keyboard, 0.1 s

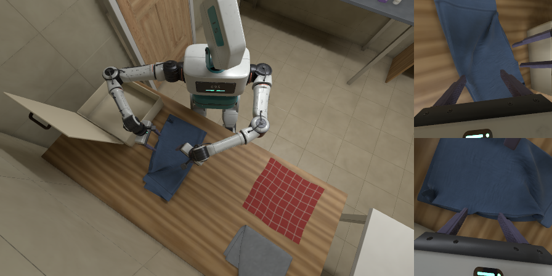R -326 1071 356, 20 98 -5, -22 0 -97, 90. L -141 1033 262, -40 89 20, -72 -45 54, 102. Base. Camera 1119, -1 94 33, 100 1 0

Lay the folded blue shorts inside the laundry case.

L> s1 k1 e3
